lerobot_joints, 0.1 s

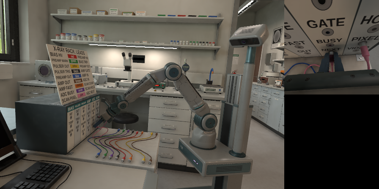R joints 0 34 -12 99 -25 4 36, 728 -129 53, 67 -23 -71, -33 -94 0, 12. Torso joints 302. Base. Camera 713 1079 439, -21 -97 -15, -98 21 6
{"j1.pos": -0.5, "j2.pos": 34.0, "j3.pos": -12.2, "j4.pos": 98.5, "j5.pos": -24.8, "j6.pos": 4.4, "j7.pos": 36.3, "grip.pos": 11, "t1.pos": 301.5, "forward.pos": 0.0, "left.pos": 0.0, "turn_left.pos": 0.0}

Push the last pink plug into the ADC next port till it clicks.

{"j1.pos": -1.7, "j2.pos": 34.3, "j3.pos": -14.0, "j4.pos": 99.0, "j5.pos": -24.6, "j6.pos": 2.2, "j7.pos": 36.8, "grip.pos": 0, "t1.pos": 301.5, "forward.pos": 0.0, "left.pos": 0.0, "turn_left.pos": 0.0}
